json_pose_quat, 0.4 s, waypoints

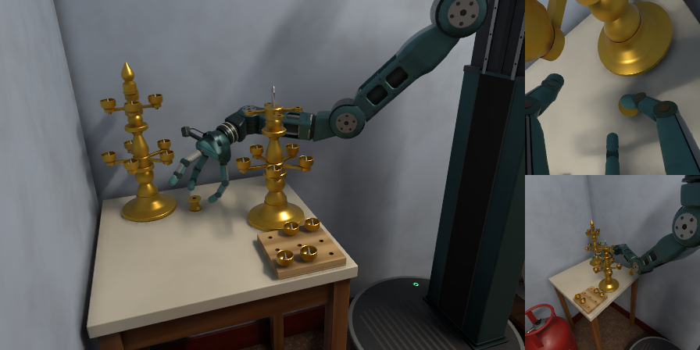R 689 -172 790, 58 17 -80, -66 -48 -58, 87, tips 0 -78 153, 19 11 152, -48 28 152. Base. Camera 782 815 1252, -25 -88 -41, -96 29 -3
{"arm": {"position": [0.689, -0.172, 0.790], "rotation": [0.228, -0.831, 0.457, -0.222], "gripper": 0.087, "thumb": [0.000, -0.078, 0.153], "index": [0.019, 0.011, 0.152], "middle": [-0.048, 0.028, 0.152]}, "base": [0.000, 0.000, 0.000]}

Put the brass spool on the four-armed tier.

{"arm": {"position": [0.689, -0.172, 0.787], "rotation": [0.231, -0.826, 0.466, -0.217], "index": [0.028, 0.016, 0.152], "middle": [-0.038, 0.022, 0.152]}}
